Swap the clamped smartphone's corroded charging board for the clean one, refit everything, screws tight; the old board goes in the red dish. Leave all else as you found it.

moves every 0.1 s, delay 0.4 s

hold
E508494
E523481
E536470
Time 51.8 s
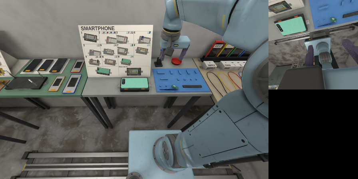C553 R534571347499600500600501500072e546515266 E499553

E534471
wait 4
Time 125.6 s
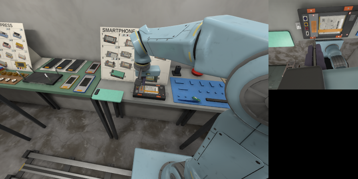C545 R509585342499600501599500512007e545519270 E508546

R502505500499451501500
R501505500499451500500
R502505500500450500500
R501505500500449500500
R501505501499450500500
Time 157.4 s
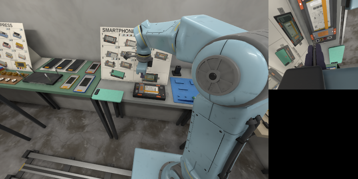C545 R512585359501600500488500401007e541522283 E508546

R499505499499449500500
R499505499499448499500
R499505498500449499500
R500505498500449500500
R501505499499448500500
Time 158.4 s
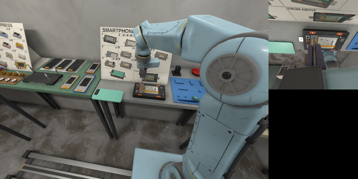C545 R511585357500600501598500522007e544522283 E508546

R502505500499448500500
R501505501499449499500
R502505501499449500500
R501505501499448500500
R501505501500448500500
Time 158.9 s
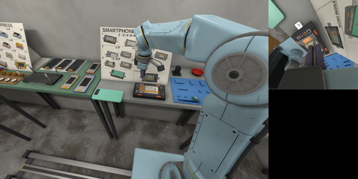C545 R512585357499600501529499596007e547522284 E508546

R501505501500449500500
R502505502499450501500
R501501501499465500500
R500496501499486500500
R500495500
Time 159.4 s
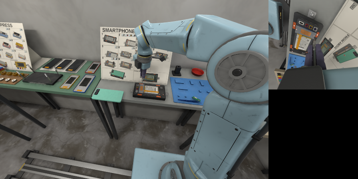C545 R513585357500600500439500579007e548522285 E508546

hold
hold
hold
R500501500500520500500
R499502500500542500500
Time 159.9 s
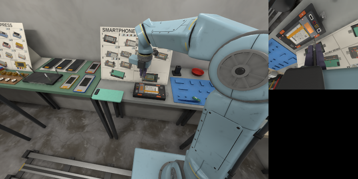C545 R513584357500600499413500549007e549523285 E508546

R499502499501549500500
R499501498501548500500
R499500499500549500500
R498500500500549500500
R498500500500549499500
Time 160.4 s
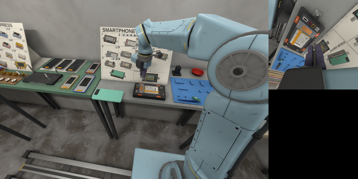C545 R513584357499600499439500579007e549522285 E508546

R498500500500550499500
R499501501500550500500
R498500500501549500500
R499500501500549500500
R499500501500549500500
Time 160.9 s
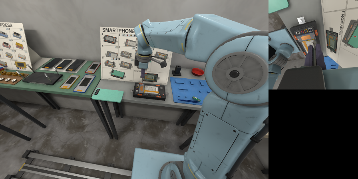C545 R512584357499600500527500596007e546522284 E508546

R499500501500549500500
R499500501500549500500
R500500502500549500500
R500500502500549500500
R500500502500549500500
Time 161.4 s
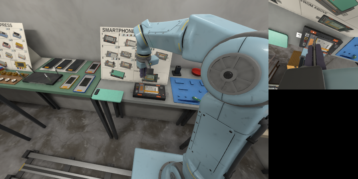C545 R512584357500600501594500535007e544522283 E508546

R501500502500549500500
R501500501500550500500
R501500501500550500500
R501500501500549500500
R501500500501550500500
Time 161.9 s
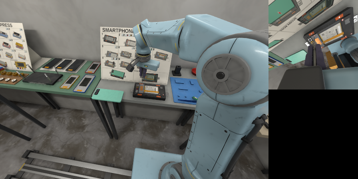C545 R512584358500600500578500438007e542522284 E508546

R502500500501550500500
R502500500500551500500
R502500500500549500500
R501502500500528500500
R500504500500503500500
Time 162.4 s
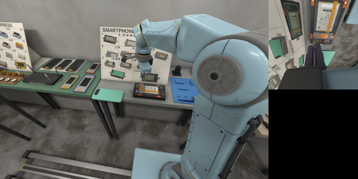C545 R512584359501600500494500400007e541522283 E508546

R499504500500488500500
R499504500500481500500
R499505500500469500500
R498505500499456500500
R498505500499450500500
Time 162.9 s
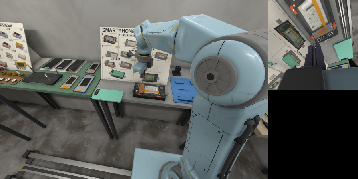C545 R513585359501600500456500410007e540522283 E508546

R498505500499449500500
R499505499499448500500
R498505499499448499500
R498505498500449499500
R499505498500448500500
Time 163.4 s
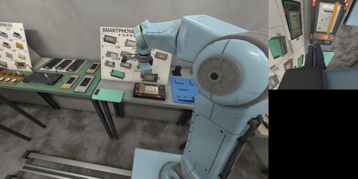C545 R512585359500600501526501403007e541522284 E508546

R500505498499448500500
R500505498499448499500
R500505498499450499500
R501505499499451500500
R501505499499451500500
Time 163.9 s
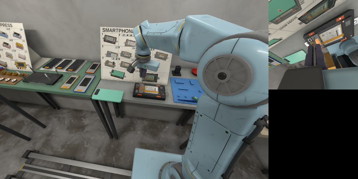C545 R511585358500600502597501476007e543522283 E508546

R501505499499450500500
R501505499499450499500
R502505500499451500500
R502505499500450500500
R502505499500450500500
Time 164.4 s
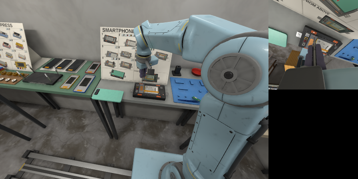C545 R512585357499600501577500564007e545522283 E508546

R502505500499451500500
R502505501499451500500
R502505501499450500500
R501505501499450499500
R501505502499451499500
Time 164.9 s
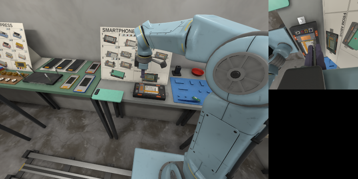C545 R512585357499600501496499600007e547522284 E508546

R501503501500458500500
R502498501499477501500
R501495500499493500500
R500495500
hold
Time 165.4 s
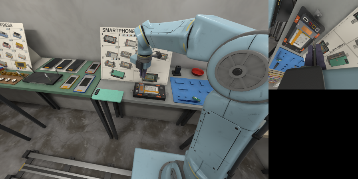C545 R513585357500600500420500560007e549522285 E508546

hold
hold
R499502499501520500500
R499503499501541500500
R499502499501548500500
R499501500500549500500
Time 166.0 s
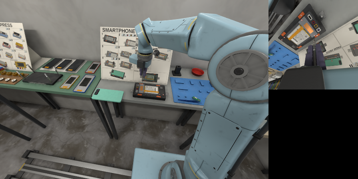C545 R513583357500600499417500555007e549522285 E508546

R498500499500548500500
R499500500500549500500
R499500499501548500500
R499501500500548500500
R498500500500549500500
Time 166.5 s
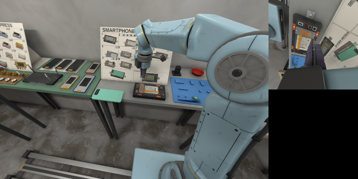C545 R513584357499600500469500595007e547522284 E508546

R498500502500549500500
R498500501500548499500
R499501501500548499500
R499500501500549500500
R500500502500548500500
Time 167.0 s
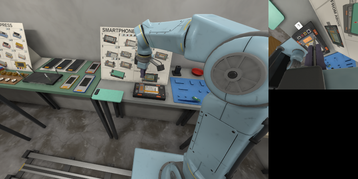C545 R512584357499600501565500576007e545522283 E508546

R500500502500549500500
R500500501501550500500
R501500501501551500500
R501500502500551500500
R500500502500550500500
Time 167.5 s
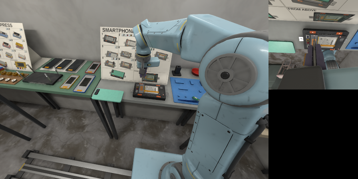C545 R511584358500600500600500494007e543522283 E508546

R501500501500551500500
R501500501500551500500
R502500500501550500500
R502500500501550500500
R502500499501550500500
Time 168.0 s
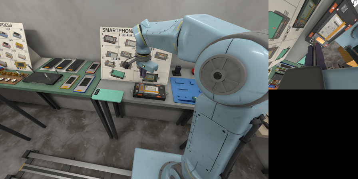C545 R512584358501600500552500414007e541522284 E508546

R502500500500551500500
R501500500500544500500
R500502501
R499504499501499500500
R500504499501487500500
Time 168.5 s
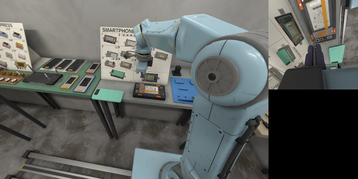C545 R512584359501600500468500405007e540522283 E508546

R500505500499479500500
R500505501499466500500
R499505501499455500500
R498505500499449499500
R498505500499448499500
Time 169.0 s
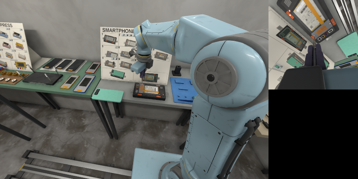C545 R513585359501600501441501419007e540522283 E508546

R499505499500448500500
R499505500499448500500
R499505500499448499500
R499505499499448499500
R499505499500448500500
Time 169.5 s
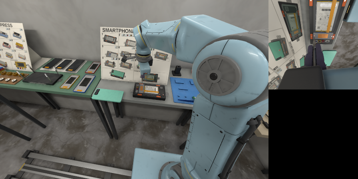C545 R512585359500600501527501404007e541522283 E508546

R500505499500448500500
R500505499500448500500
R500505498500448500500
R500505498500450499500
R500505499500450499500
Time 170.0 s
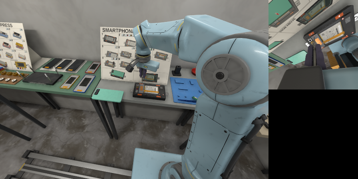C545 R511585358500600501595500468007e543522284 E508546

R501505499499451500500
R502505499499450500500
R502505500499450500500
R502505500499450500500
R502505501499450500500
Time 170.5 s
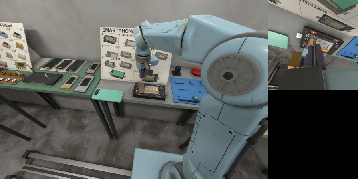C545 R511585357500600501581499558007e545522283 E508546

R502505500500451500500
R502505501500451500500
R502505501500451500500e507501505
R502505502499451500500
R501502502499463500500
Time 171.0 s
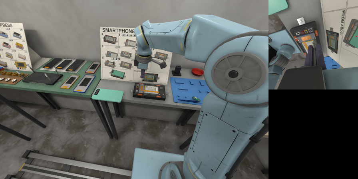C545 R512585357499600500502500600007e547522284 E508546

R501497501500483500500
R501495500501495500500
R500496500
hold
R500500500
